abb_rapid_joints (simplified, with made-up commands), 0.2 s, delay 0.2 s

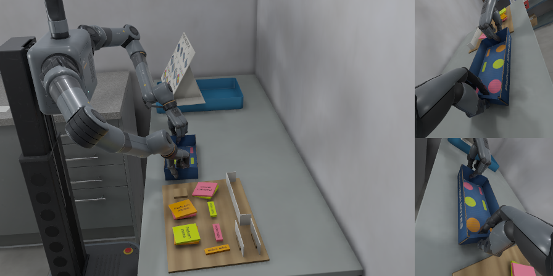R joints 42 75 -89 122 24 -21 39, 431 -150 30, 1 0 -100, 61 79 1, 0, tips 14 33 123, 24 50 123, 6 44 64, -13 42 59. L joints 51 71 -97 121 22 -22 45, 435 116 36, 0 0 -100, -58 81 0, 0, tips 16 -38 122, 24 -58 123, 6 -45 66, -13 -42 58. Torso joints 769. Base. Camera 454 -1511 909, 6 88 -47, 100 -9 -3
T_ROB_R: MoveAbsJ [41.7,75.3,-89.0,122.1,23.9,-21.5,38.9], v10, fine, tool0;
T_ROB_R: g_MoveTo 0.0;
T_ROB_R: Set_thumb [14.4,32.9,122.9];
T_ROB_R: Set_index [23.7,49.7,123.2];
T_ROB_R: Set_middle [5.6,44.5,63.8];
T_ROB_R: Set_ring [-13.4,41.8,58.9];
T_ROB_L: MoveAbsJ [51.3,71.0,-97.2,121.3,22.2,-22.4,45.4], v10, fine, tool0;
T_ROB_L: g_MoveTo 0.0;
T_ROB_L: Set_thumb [15.9,-37.5,122.1];
T_ROB_L: Set_index [24.5,-57.5,123.4];
T_ROB_L: Set_middle [5.6,-44.7,65.6];
T_ROB_L: Set_ring [-13.4,-41.8,58.4];
Set_torso [769.1];
Set_base [0.0,0.0,0.0];

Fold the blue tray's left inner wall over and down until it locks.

T_ROB_R: MoveAbsJ [42.2,74.6,-89.9,120.9,25.2,-21.1,38.3], v30, fine, tool0;
T_ROB_R: Set_thumb [17.1,37.1,122.1];
T_ROB_R: Set_index [23.6,46.8,122.3];
T_ROB_R: Set_middle [5.6,44.2,65.7];
T_ROB_R: Set_ring [-13.5,41.9,59.2];
T_ROB_L: MoveAbsJ [51.6,71.0,-97.3,121.1,22.5,-22.3,45.2], v10, fine, tool0;
T_ROB_L: Set_thumb [20.7,-57.9,114.5];
T_ROB_L: Set_index [23.1,-35.7,113.4];
T_ROB_L: Set_middle [5.6,-44.9,63.3];
T_ROB_L: Set_ring [-13.5,-42.9,56.3];
